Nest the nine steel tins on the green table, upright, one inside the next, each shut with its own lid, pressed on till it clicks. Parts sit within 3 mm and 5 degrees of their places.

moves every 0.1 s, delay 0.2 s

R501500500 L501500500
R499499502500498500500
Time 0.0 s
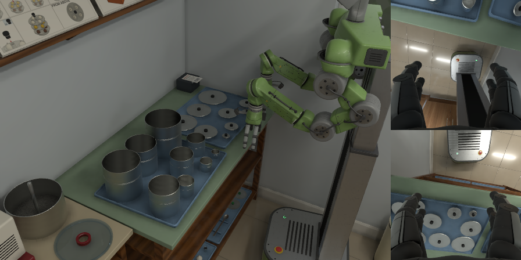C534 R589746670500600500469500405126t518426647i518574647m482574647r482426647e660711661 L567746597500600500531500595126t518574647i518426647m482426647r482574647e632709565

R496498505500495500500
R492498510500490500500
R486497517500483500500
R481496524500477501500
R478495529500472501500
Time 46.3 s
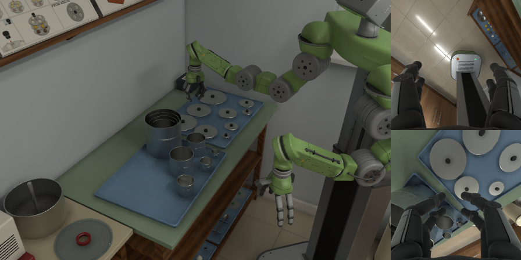C534 R507737679500600501593500537028t519474647i518518647m482518646r482471649e569685633 L577735485500600500473500596126t518574647i518426647m482426647r482574647e651700497

B457475500
B464479499
B472484500
B480488500
B489493500
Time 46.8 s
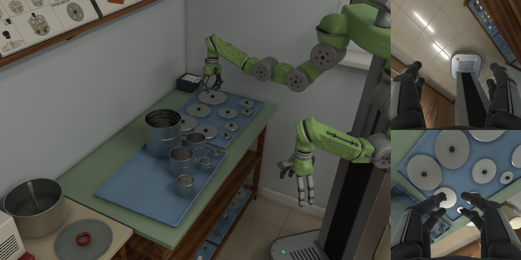C534 R527736699499600501593500537028t519474647i518518647m482518646r482471649e587685651 L597735506500600500473500596126t518574647i518426647m482426647r482574647e669700515

hold
hold
hold
hold
hold
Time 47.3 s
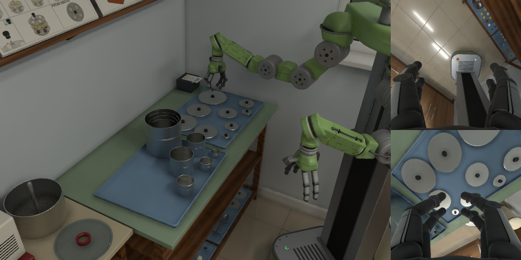C534 R529736702500600501593500537028t519474647i518518647m482518646r482471649e589685654 L599736508500600500473500596126t518574647i518426647m482426647r482574647e671700518

hold
R502499500t500498501i500502501m500502501r500499501
Rt500488503i500514504m500514504r500489502
Rt500471504i500534505m500534505r500473501
Rt500460500i500547500m500547501r500462498
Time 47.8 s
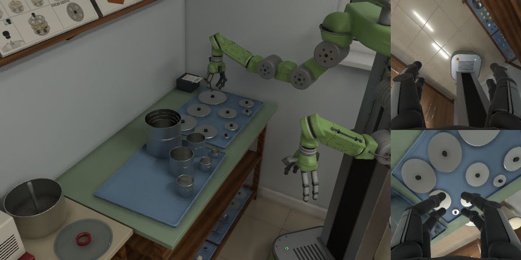C534 R529737703500600501593500537031t519472647i518519647m482519647r482470650e589685654 L600735509500600500473500596126t518574647i518426647m482426647r482574647e671700518

Rt500469497i500542495m500540496r500467495
Rt500482496m500525495
Rt500491497
hold
Ri500501500 L501500499
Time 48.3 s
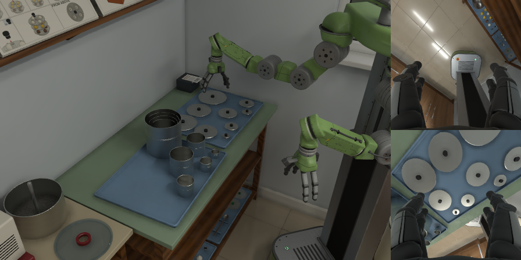C534 R529737702500600501593500537126t519428647i518572647m482571647r482428647e589685654 L599736508500600500473500596126t518574647i518426647m482426647r482574647e671700518

Rt500501500
R502500497t500510500i500494500m500495500r500505500
R503504494502500501500t500514500i500488500m500490500r500510500
R504507491503500501500t500512500i500488500m500489500r500511500
R505509489503500501500t500508500i500489499m500490499r500511499
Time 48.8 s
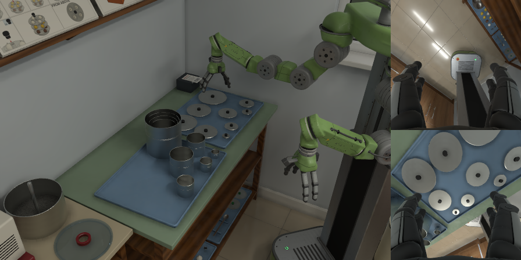C534 R529737702499600501593500537122t519432647i518570647m482570647r482430647e590687653 L599736508500600500473500596126t518574647i518426647m482426647r482574647e671700518

R506510489503499501500t500506500i500489499m500490499r500511499
R506510488503499501500i500488500m500489500r500511500
R505510488504500502500t500505500i500487499m500488500r500513500
R504510488504500502500t500506500i500487494m500488497r500513496
R505511488503500501500t500508500i500487490m500488493r500512492
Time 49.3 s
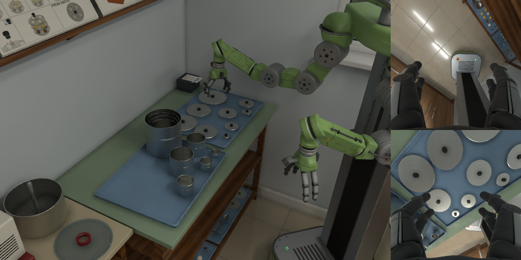C534 R531743696497600508593500537090t519444647i518551646m482553647r482448646e595696646 L599736508500600500473500596126t518574647i518426647m482426647r482574647e671700518

R505510488503500501500t500508500i500487486m500487487r500512485
R505511488503499501500t500509497i500489490m500488487r500511488
R505511489503499502500t500509492i500490494m500489491r500511492
R505510488504500502500t500509489i500491498m500490496r500511498
R506510488504500501500t500512488i500495500m500494499r500505500
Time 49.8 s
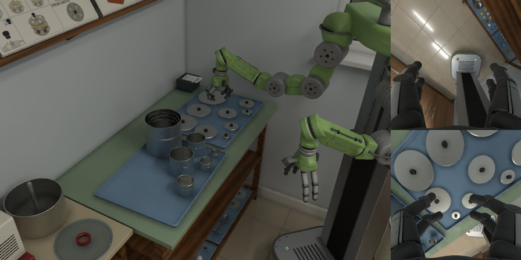C534 R533749690494599514592500538056t519458645i518529631m482531633r482469632e601704639 L599736508500600500473500596126t518574647i518426647m482426647r482574647e671700518

R506510488503500501500t500510492i500495500m500495500r500505500
R505511488503500502500t500509495m500495500r500504500
R505511488503499502500t500508498
R505511488503500501500t500503499m500499499r500501499
R505510489504500501500t500504498i500494497m500495497r500506497
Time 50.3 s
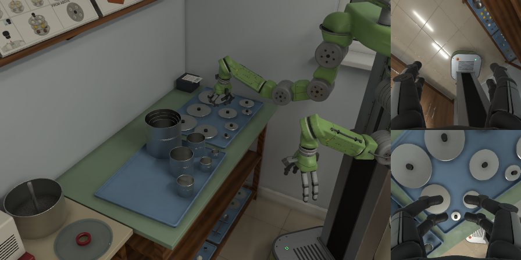C534 R535755684491597520592501538031t519474631i518521631m482521631r482479631e607710633 L599736508500600500473500596126t518574647i518426647m482426647r482574647e671700518

R505510488504499501500t500502500i500499500m500499500r500501500
R506510488503500502500t500502500i500497499m500496499r500504499
R505510488503500502500t500501501i500503501m500502501r500497501
R505511488503500502500t500501501i500502501m500502501r500498501
R506511489503500501500
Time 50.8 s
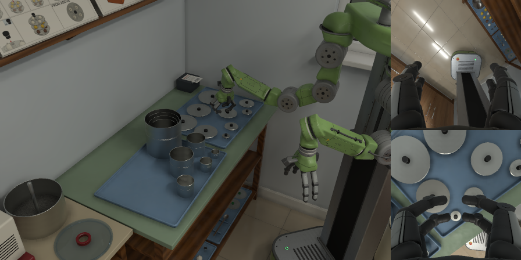C534 R538761678488596527592500539023t519479630i518518629m482518629r482483629e613716627 L599736508500600500473500596126t518574647i518426647m482426647r482574647e671700518

R506511489503499501500r500499501
R505510489503499502500
R505512489503500502500
R505512489503500501500
R504513491503500501500
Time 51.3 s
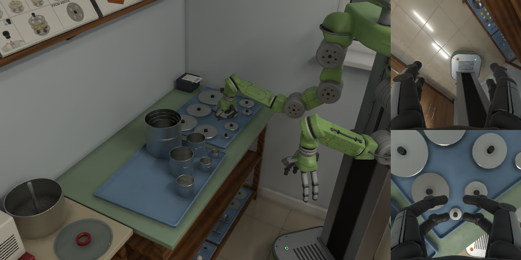C534 R540768672486594532592501540024t519480631i518520630m482520630r482480631e620720622 L599736508500600500473500596126t518574647i518426647m482426647r482574647e671700518

R504513492
R504514493502500501500
R503514495
R503515496501499501500
R503516497
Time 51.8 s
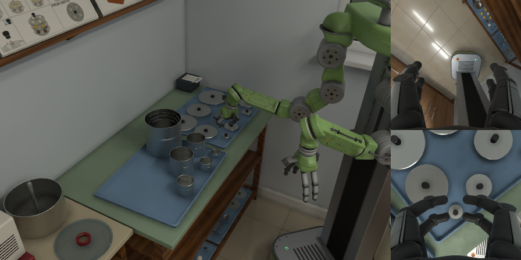C534 R542775668484592536592500539024t519480631i518520630m482520630r482480631e624723619 L599736508500600500473500596126t518574647i518426647m482426647r482574647e671700518

R502515498
R501513499
R501510499
R501506499
R501502500
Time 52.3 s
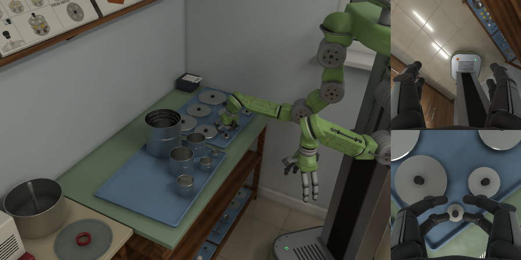C534 R542784667484592537592500540024t519480631i518520630m482520630r482480631e625724618 L599736508500600500473500596126t518574647i518426647m482426647r482574647e671700518

hold
hold
R501500499t500503500i500498500m500498500r500502500
R500501499t500506500i500495500m500495500r500505500
Rr500505500
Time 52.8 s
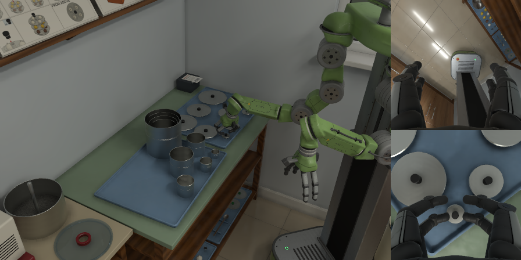C534 R542785667484592537592500540023t519480631i518519630m482520630r482480631e625724618 L599736508500600500473500596126t518574647i518426647m482426647r482574647e671700518

Rt500504500i500495500m500495500r500505500
Rt500503500i500495500m500495500r500505500
Rt500503500
Rt500499500i500499500m500499500r500501500
Rt500501498i500496498m500496498r500505497
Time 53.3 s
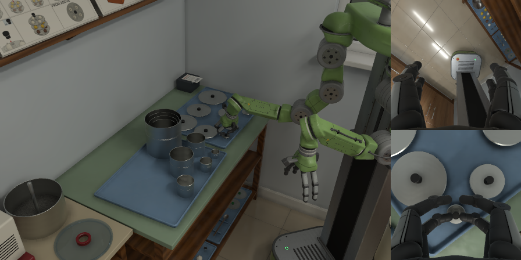C534 R542785667484592537592500540008t519488631i518512630m482513631r482487631e625724618 L599736508500600500473500596126t518574647i518426647m482426647r482574647e671700518

R501498500t500504497i500493496m500492496r500509495
R501495499t500506496i500491495m500490494r500511494
R501485498t500504498i500494497r500510494
R499475496501499500500t500501500i500498499m500491495r500509495
R494470490501496500500t500498503i500506504m500498500r500502500
R489472480500492500500m500497500
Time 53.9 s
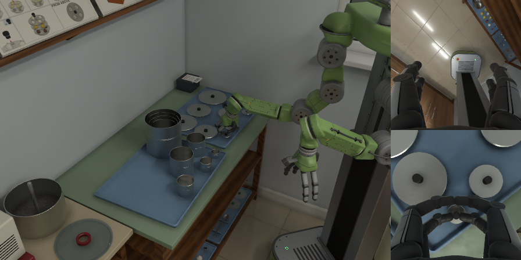C534 R542781666483592537592500540000t519491628i518505627m482513631r482488631e625723618 L599736508500600500473500596126t518574647i518426647m482426647r482574647e671700518

R483477468500487500500t500498502
R479483458500484500500r500503499
R480486458500484500500m500497499
R484489463500486500500
R490492473499490500500m500496498r500504498
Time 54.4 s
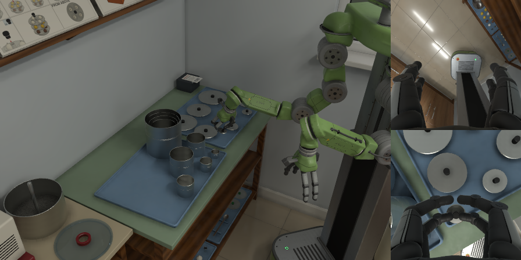C534 R533769650476591533581500559005t519489631i518510630m482512632r482487632e623721615 L599736508500600500473500596126t518574647i518426647m482426647r482574647e671700518

R495495484499494500500
R498498493r500504497
R500499498m500495497r500505497
hold
hold
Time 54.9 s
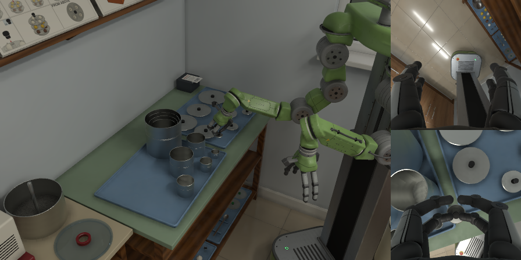C534 R528766640472591530572500569006t519489631i518510630m482513632r482488631e622721614 L599736508500600500473500596126t518574647i518426647m482426647r482574647e671700518

Rm500494497
Rr500506497
R501499501m500494496
R500500501r500506496
Rm500493496r500507496
R501499500
hold
